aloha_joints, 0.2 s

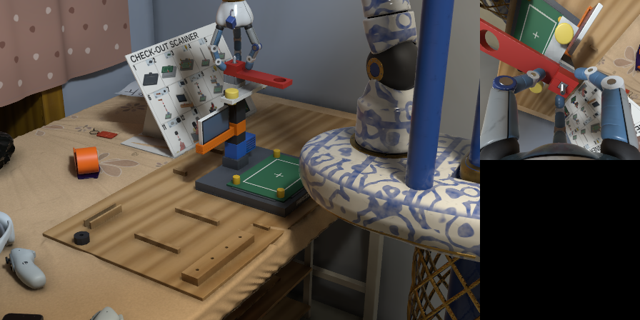R joints 26 18 21 104 -7 62 0, 475 -63 304, -4 2 -100, 100 -4 -5, 53, tips 0 -34 146, 30 17 147, -30 17 146. Torso joints 570. Base. Camera -429 1369 829, 48 -77 -42, -85 -53 -1
[0.456, 0.320, 0.364, 1.809, -0.115, 1.081, -0.006, 0.37, 0.000, -0.034, 0.146, 0.030, 0.017, 0.147, -0.030, 0.017, 0.146, 0.570, 0.000, 0.000, 0.000]

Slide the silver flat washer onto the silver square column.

[0.458, 0.302, 0.365, 1.784, -0.107, 1.122, -0.013, 0.38, 0.000, -0.034, 0.146, 0.030, 0.017, 0.147, -0.031, 0.017, 0.146, 0.570, 0.000, 0.000, 0.000]
